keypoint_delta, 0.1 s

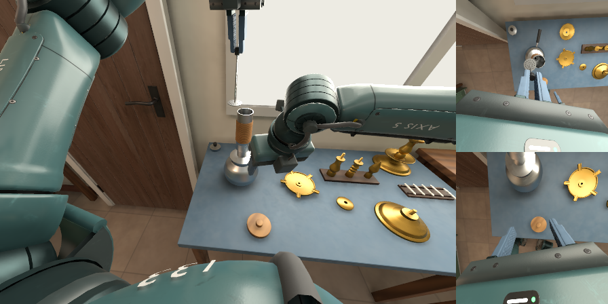R 97 281 267, -6 94 34, 99 1 16, 69. L 24 46 471, 6 98 20, 93 2 -36, 11. Base. Camera 549, 0 65 76, 100 0 0

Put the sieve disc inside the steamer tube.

R500500500500499500500500500 L527511502489500504511501496 B500500500
